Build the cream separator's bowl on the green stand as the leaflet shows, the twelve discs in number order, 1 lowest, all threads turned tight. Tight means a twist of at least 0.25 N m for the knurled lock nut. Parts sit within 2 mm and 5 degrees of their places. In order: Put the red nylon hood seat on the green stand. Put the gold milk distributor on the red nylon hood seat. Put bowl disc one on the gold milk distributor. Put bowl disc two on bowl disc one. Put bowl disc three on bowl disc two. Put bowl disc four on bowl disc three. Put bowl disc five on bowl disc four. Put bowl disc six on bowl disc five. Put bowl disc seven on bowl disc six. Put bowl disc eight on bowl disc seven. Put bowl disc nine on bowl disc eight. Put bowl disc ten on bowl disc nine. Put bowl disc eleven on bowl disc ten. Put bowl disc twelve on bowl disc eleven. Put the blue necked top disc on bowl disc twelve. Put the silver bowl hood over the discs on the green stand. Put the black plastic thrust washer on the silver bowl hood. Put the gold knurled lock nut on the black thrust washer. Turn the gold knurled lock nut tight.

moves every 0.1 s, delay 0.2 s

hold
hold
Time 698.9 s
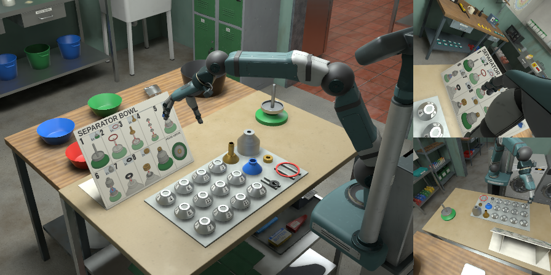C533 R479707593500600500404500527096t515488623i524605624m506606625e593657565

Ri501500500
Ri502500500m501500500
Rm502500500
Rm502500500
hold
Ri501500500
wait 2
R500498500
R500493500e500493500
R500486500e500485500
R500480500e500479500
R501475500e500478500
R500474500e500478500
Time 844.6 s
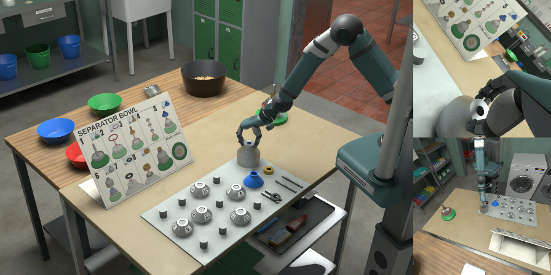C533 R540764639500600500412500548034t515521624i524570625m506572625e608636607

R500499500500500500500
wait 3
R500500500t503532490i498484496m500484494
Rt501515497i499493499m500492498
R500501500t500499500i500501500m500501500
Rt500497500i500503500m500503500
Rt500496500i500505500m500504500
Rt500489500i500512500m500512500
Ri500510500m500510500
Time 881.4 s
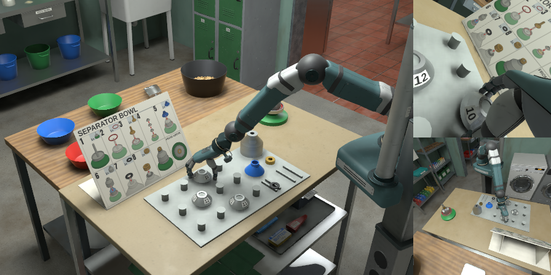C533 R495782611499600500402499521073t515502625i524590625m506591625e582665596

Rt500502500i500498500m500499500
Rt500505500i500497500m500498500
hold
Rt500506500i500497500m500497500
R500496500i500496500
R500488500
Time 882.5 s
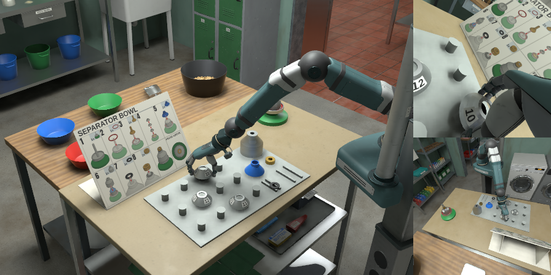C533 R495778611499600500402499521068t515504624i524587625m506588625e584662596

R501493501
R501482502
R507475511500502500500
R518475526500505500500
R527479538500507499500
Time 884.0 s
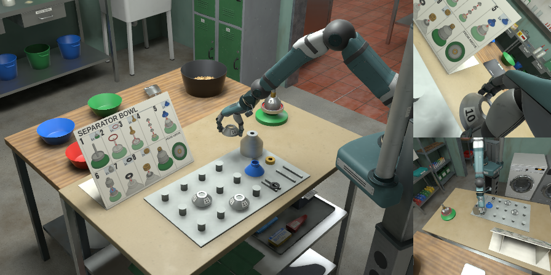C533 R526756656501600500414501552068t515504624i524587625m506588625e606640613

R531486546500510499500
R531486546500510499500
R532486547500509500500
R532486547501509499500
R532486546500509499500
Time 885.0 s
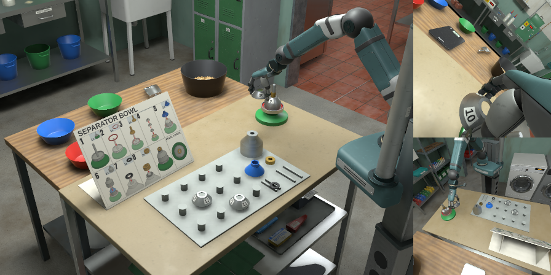C533 R558741704503600499437503578068t515504624i524587625m506588625e623638627

R531493545500508499500
R526502537501507500500
R516513523501504500500
R508514510
R503508503
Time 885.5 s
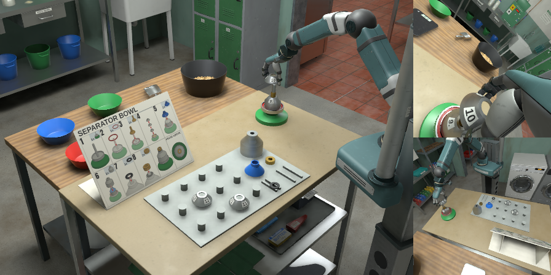C533 R572737724504600498448504585068t515504624i524587625m506588625e627642635

hold
hold
hold
R500509500501501501500
R500520500502502502500
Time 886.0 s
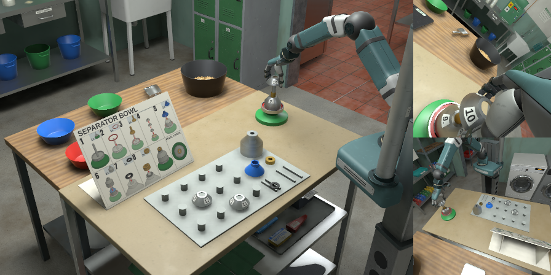C533 R574741727504600499449503586068t515504624i524587625m506588625e627645637

R500529500502501502500
R500532500502500501500
R500530499501500501500
R500524500
R500517500
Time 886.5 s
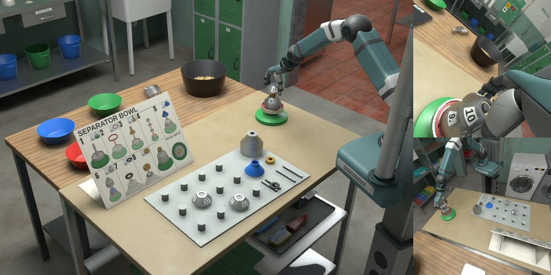C533 R574754727501600501450500587068t515504624i524587625m506588625e625650641

R500513500
R500507500
hold
hold
Rt500505500i499498500
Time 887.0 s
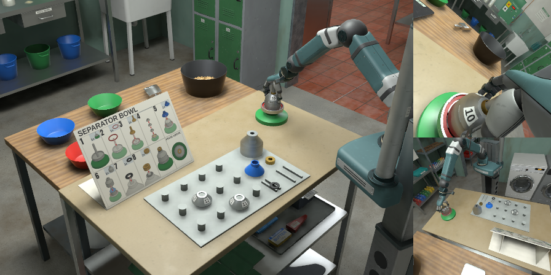C533 R574761727501600501451499587068t515504624i524587625m506588625e624654643

Rt500502500i500499500m500499500
Rt500499500i500501500m500501500
Rt500497500i500503500m500504500
Rt500496500i500504500m500505500
hold
Rt500499500i500504500
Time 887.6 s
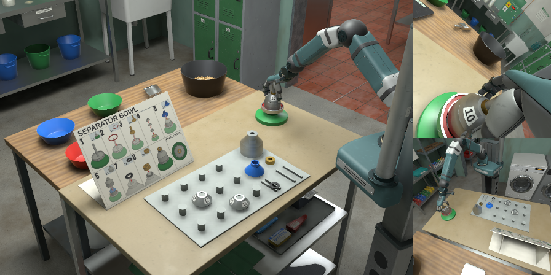C533 R574761727501600501451499587072t515502624i524589625m506590625e624654643

Ri500502500
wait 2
R500498500
R500488500
R499478497
R492475483500497500500
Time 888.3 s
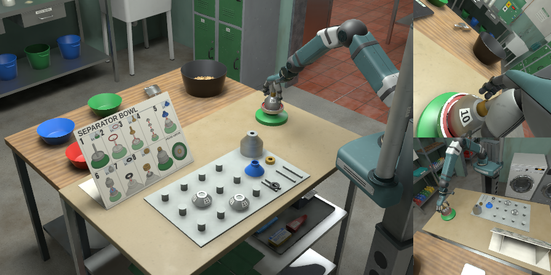C533 R574761727501600501451499587077t515500624i524593625m507593625e624653643

R484480468500495500500
R478488458500493500500
R476496453499492500500
R476499451499492500500
R475500450499491500500
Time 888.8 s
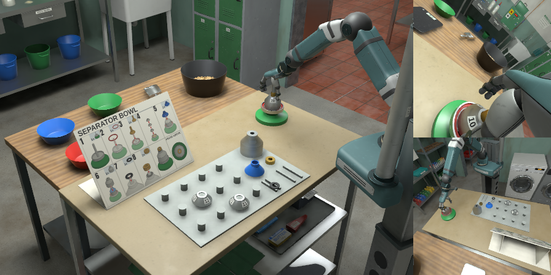C533 R568751716501600502445499583077t515500624i524593625m507593625e624644634

R475499450500491500500
R474499451500491500500
R475499450499491500500
R475500450499490500500
R475500449500490500500
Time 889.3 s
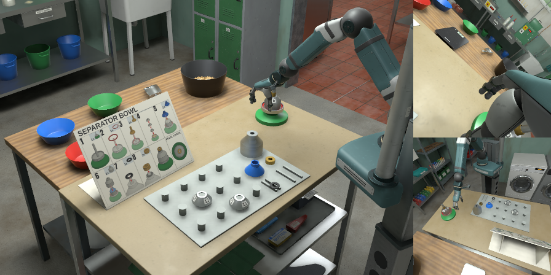C533 R554750687500600502431499572077t515500624i524593625m507593625e619636621

R476502448499490500500
R478502448499490500500
R479503448500490500500
R480504448500490501500
R481505447499490500500
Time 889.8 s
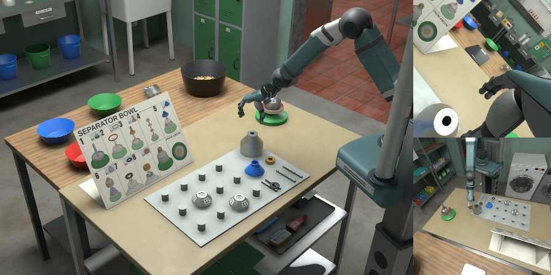C533 R542751661500600501419499558077t515500624i524593625m507593625e615633610

R482506447499489500500
R484508446500489500500
R486509446500489500500
R488510445499489500500
R490512445499489500500
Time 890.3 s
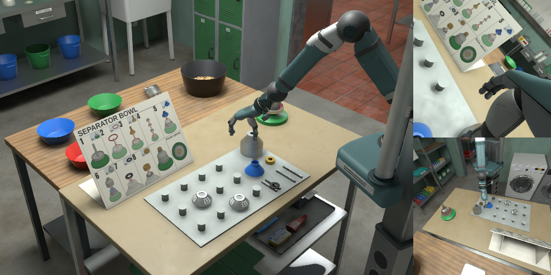C533 R533754633500600501409499541077t515500624i524593625m507593625e610633601

R491513446499489501500
R493514446499489501500
R494515446499489500500
R496516446499489500500
R498517446499489500500
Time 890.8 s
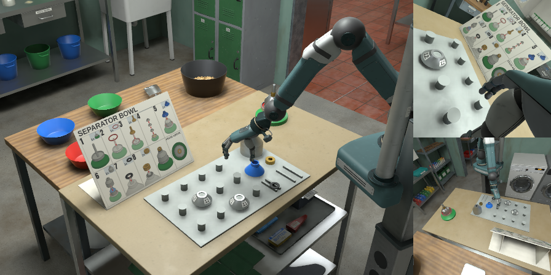C533 R528760608499600501403499523077t515500624i524593625m507593625e605635593

R500518448500489500500
R502518451500490500500
R502515460499492500500
R502511472499495500500
R502505485
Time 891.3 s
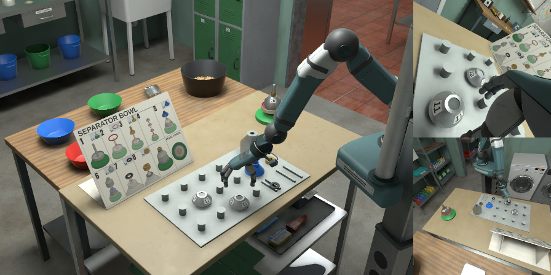C533 R527770581499600501400499503077t515500624i524593625m507593625e598639582

R501501494
R500500498
R500500499
hold
hold
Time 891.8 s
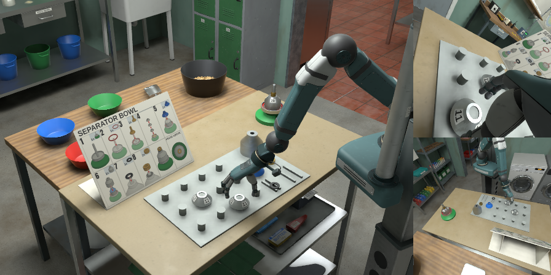C533 R528773574499600500400499499077t515500624i524593625m507593625e596641579

R500509501
R500519501
R500521500
R500517500
R501510500
R501505500
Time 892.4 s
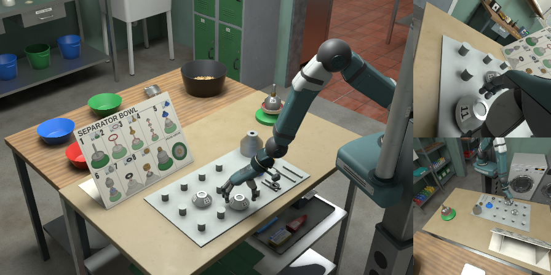C533 R528780574500600500400500499077t515500624i524593625m507593625e591647578

hold
hold
hold
Rt500506500i500494500m500495500
hold
Rt500506500i500494500m500495500
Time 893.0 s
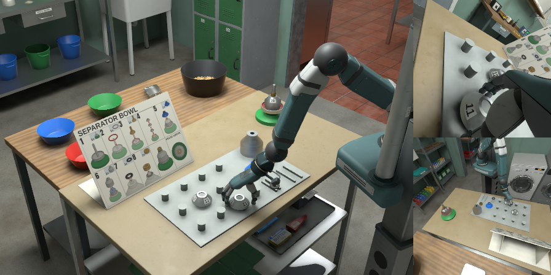C533 R528782574499600500400499499076t515501624i524592625m506592625e590648578

Rt500501500i500499500m500499500
Rt500505501i499497501m500498500
Rt500507501
hold
Rt500506500i500496500
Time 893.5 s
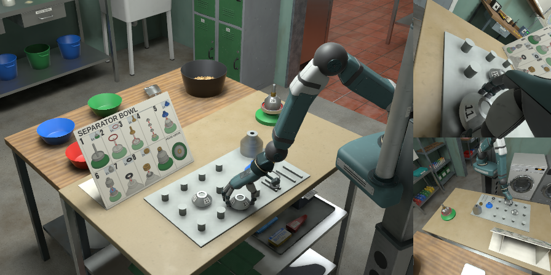C533 R528782574499600500400499499069t515505625i524588626m506589625e590648578

R500496500m500497500
R500488501
R500487501
R501493500
R500498500
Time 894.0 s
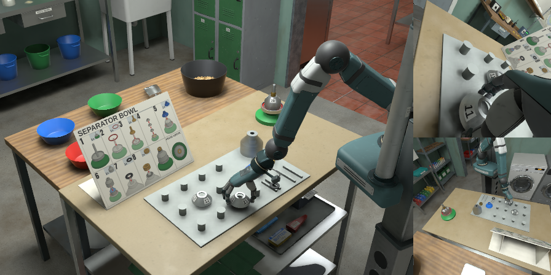C533 R528778574499600500400499499069t515505625i524588626m506589625e593645579

hold
hold
R501488501
R502477505
R506474520500504500500
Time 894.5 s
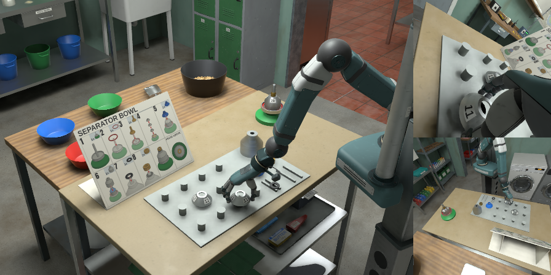C533 R528776574499600500400499499069t515505625i524588626m506589625e594644579

R511478537500508500500
R513483547500511500500
R515486551500512500500
R516488552500512500500
R516488553501512500500
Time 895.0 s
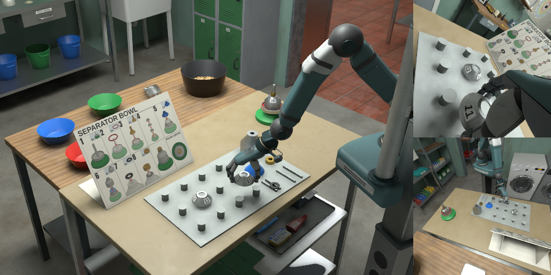C533 R533765592499600500401499514069t515505625i524588626m506589625e603635587

R516488553501512500500
R515488553500512500500
R516488553500512500500
R516487554500512500500
R516488554500512499500
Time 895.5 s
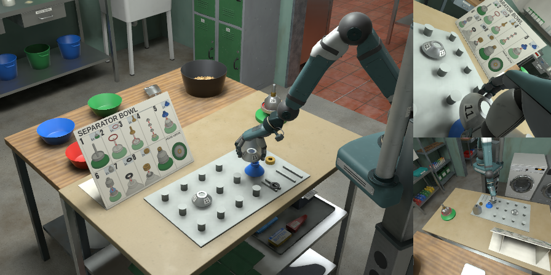C533 R542759619499600500407499536069t515505625i524588626m506589625e612630597

R516488554500512500500
R516488554501512500500
R517487554501511500500
R517487553501511500500
R516488553500511500500
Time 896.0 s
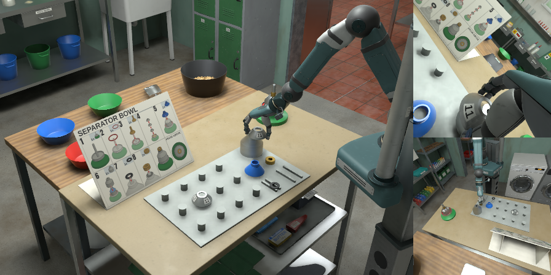C533 R550752647499600500417499555069t515505625i524588626m506589625e619628605

R516488553500511500500
R517488553500510500500
R517488553501510500500
R517488553501510500500
R517488552500509500500
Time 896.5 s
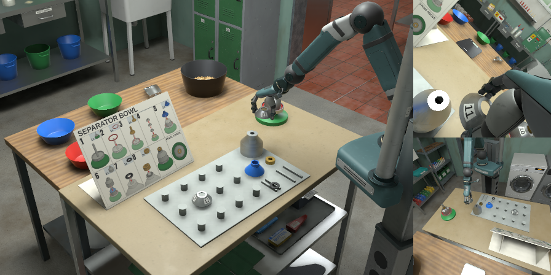C533 R557746671499600500428499569069t515505625i524588626m506589625e623629612

R517487552500509500500
R517488552501508500500
R517488552501508500500
R517488552501508500500
R516488552501507500500
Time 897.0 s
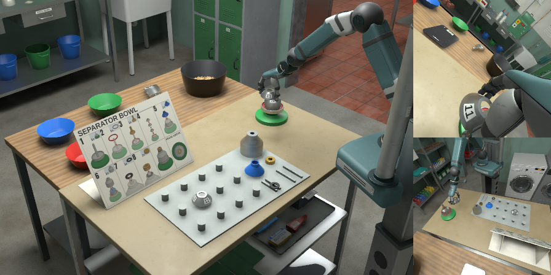C533 R566739701499600501442499581069t515505625i524588626m506589625e627633623

R516493551500507500500
R515499547500506500500
R511509532501504500500
R507515516501502500500
R503511506
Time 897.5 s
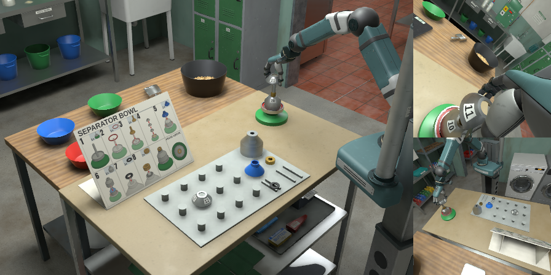C533 R574738725500600501452499587069t515505625i524588626m506589625e628641634

hold
R501501500
hold
R500501500
R500509500500501501500
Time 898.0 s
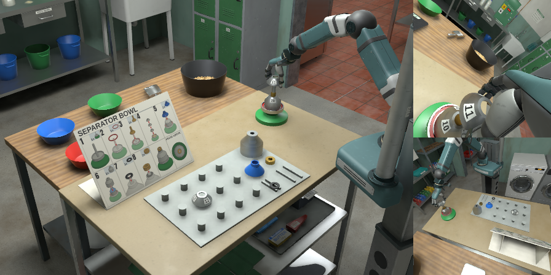C533 R575741727500600501452499588069t515505625i524588626m506589625e628643636

R499519500499502501500
R500528500
R500533500
R500530500
R500524500
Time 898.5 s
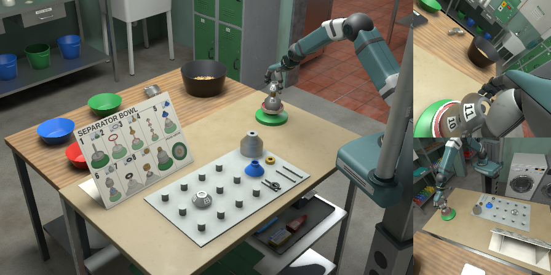C533 R574752727499600500454499589069t515505625i524588626m506589625e626648640

R500518500
R500513500
R500507500
hold
hold
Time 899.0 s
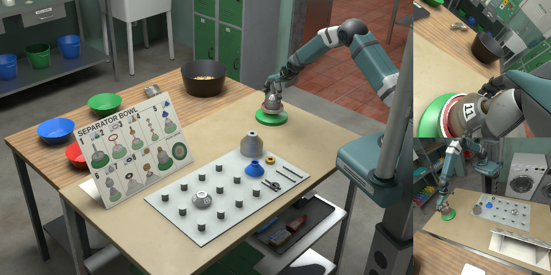C533 R574761727499600500454499589069t515505624i524588626m506589626e624653643

Rt501504500i500498500m500498500
Rt500501500i500499500m500499500
Rt500499500i500501500m500501500
Rt500497500i500503500m500503500
Rm500503500
Rt500498500
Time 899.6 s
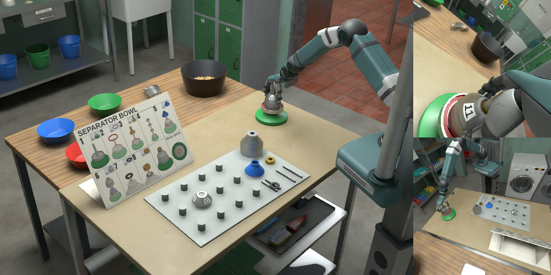C533 R574761727499600500454499589071t515504624i524589626m506590626e624653643

Ri500502500
hold
R500499500
R500489500
R498478497
R490475485500497500500
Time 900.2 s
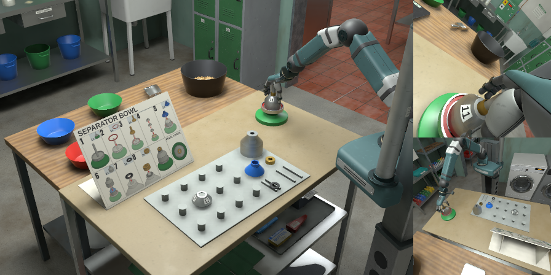C533 R574760727499600500454499589076t515501624i524592626m507592626e624653643

R480480472500494500500
R472489463500492500500
R469496459500492500500
R468499457499491500500
R467499457499491500500
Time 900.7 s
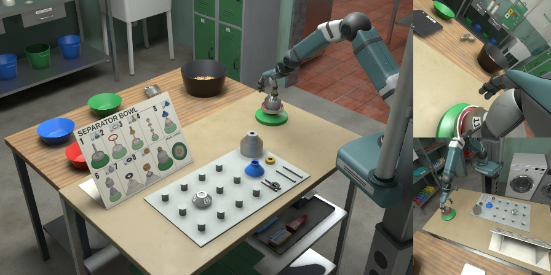C533 R565751715499600501446499584076t515501624i524592626m506592626e623645635

R466499456500490500500
R466499456500490500500
R467500456500490500500
R467500456499490500500
R467500455499490500500
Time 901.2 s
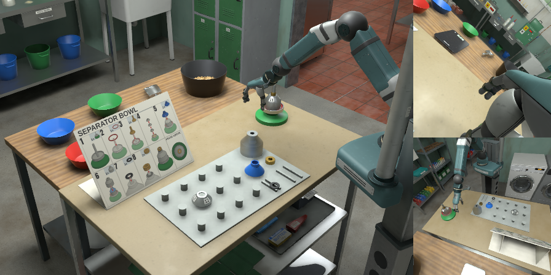C533 R548750692499600501432499573076t515501624i524592626m506592626e617641625

R467499455500490500500
R468500455500490500500
R469502454500490500500
R470503453500490500500
R471504453500491500500
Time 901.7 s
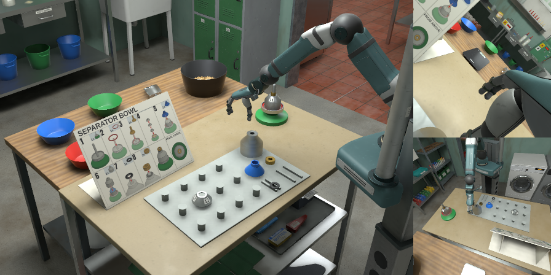C533 R531750669499600500420499559076t515501624i524592626m506592626e610639616

R472504453500491500500
R473505452500490500500
R474506451500490500500
R475508451500491501500
R477509450500491501500
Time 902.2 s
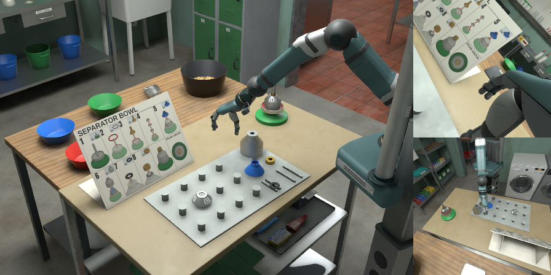C533 R516753644500600500410499543076t515501624i524592626m506592626e603641608

R479510450500490500500
R480511450500490500500
R481512449500491500500
R483514449499491500500
R486515449500491500500
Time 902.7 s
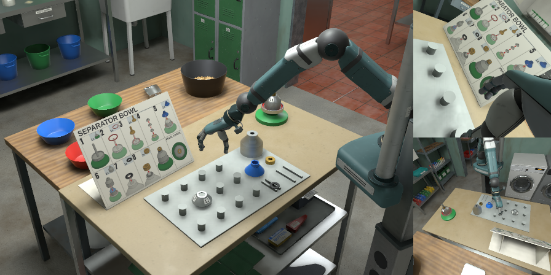C533 R504758619499600501404499527076t515501624i524592626m506592626e596645598

R487516449500491501500
R489517449500491501500
R491518450500491500500
R492518453500492500500
R495515463500494500500
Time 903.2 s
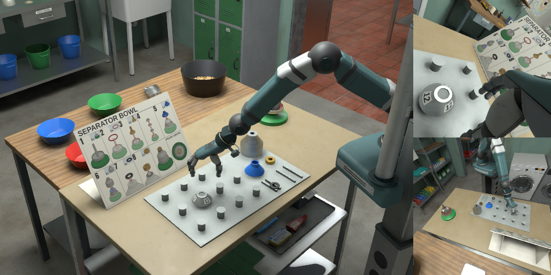C533 R497768590499600500400499508076t515501624i524592626m506592626e587652586

R497510474500496500500
R499505486
hold
hold
R501499499500500500500
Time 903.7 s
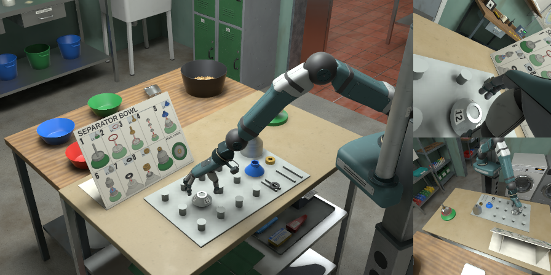C533 R495773578499600500400499501076t515501624i524592626m506592626e585656581

R501501499
R500510500
R500518501
R500520502
R500517501
R500511500
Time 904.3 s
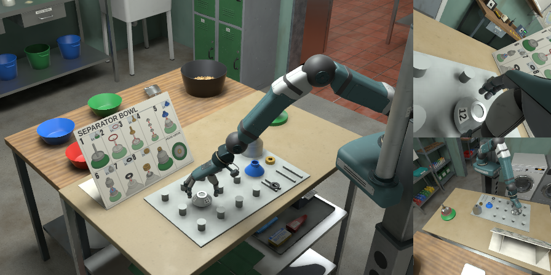C533 R495777578500600500400500501076t515501624i524592626m506592626e583659580

hold
R500501500
hold
hold
hold
Rt500505500i499496500m500495500
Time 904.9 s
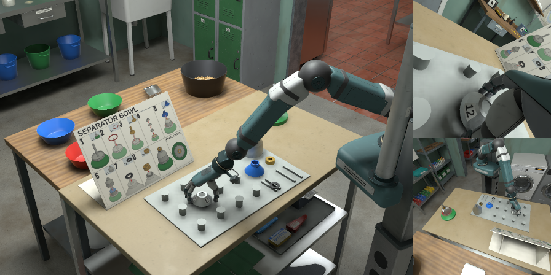C533 R495782578499600500400499501076t515501624i524592626m506592626e581663581

hold
Rt500505500m500495500
Rt500499500i500496500m500500499
hold
Rt500504500i501500500m500498500
Rt500508500m500497500
Ri499500500
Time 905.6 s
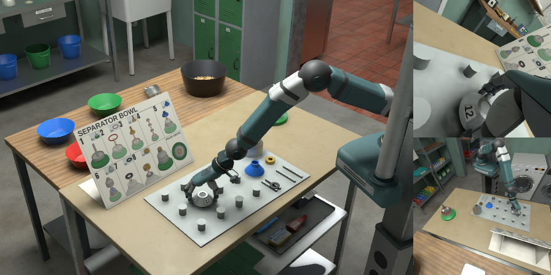C533 R495782578499600500400499501071t515503624i524588626m506590625e582663581

Ri499498500m500497500
Ri499497500m500496500
R501495500
R501488500
R500487500
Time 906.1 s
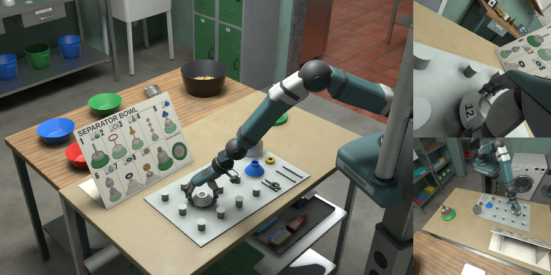C533 R495782578499600500400499501069t515505624i524589625m506589625e582663581

R500492500
hold
hold
hold
R501489501
R502478505500501500500
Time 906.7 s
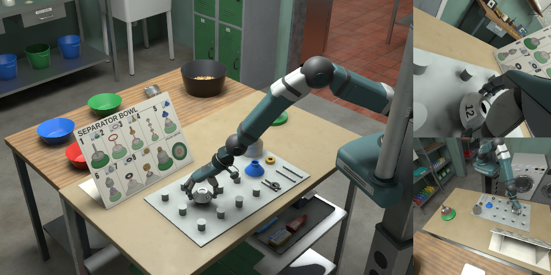C533 R495778578499600500400499501069t515505624i524589625m506589625e583660581

R510474519500503500500
R518478533500506500500
R522483542500508500500
R524487546500508500500
R525488547501508500500
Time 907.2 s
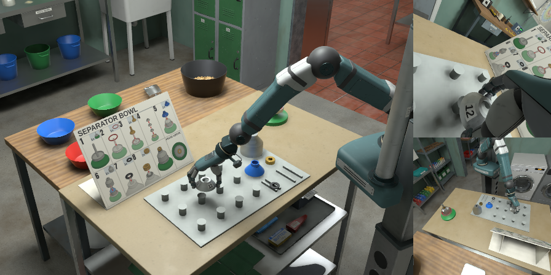C533 R499769585499600500400499506069t515505624i524589625m506589625e588651584

R525488548500509500500
R524488548500509500500
R524489548500509499500
R525489548500509499500
R525489549500510500500
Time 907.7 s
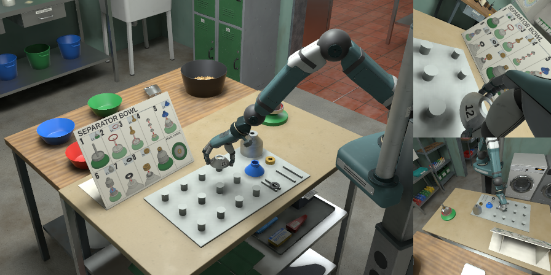C533 R513761612499600501403499524069t515505624i524589625m506589625e598641596

R525489548500510500500
R525489548501510499500
R525488549501510499500
R526488549501510500500
R526488548501510500500
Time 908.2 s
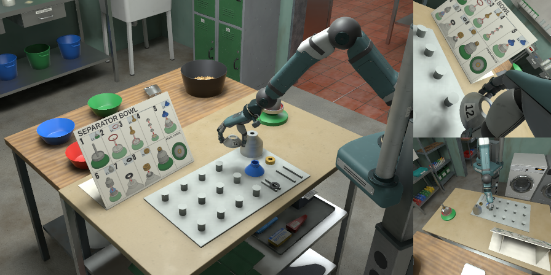C533 R526755637500600501409499541069t515505624i524589625m506589625e607636604

R526489548500510499500
R525489548500510499500
R525489548501510500500
R526489548501510500500
R526488549501510500500
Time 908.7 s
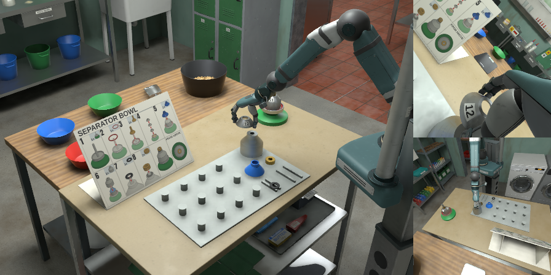C533 R538750659500600501417499556069t515505624i524589625m506589625e614634611

R526488549500509499500
R525488548500509499500
R526489547501509500500
R526489547501509500500
R526489548501509500500
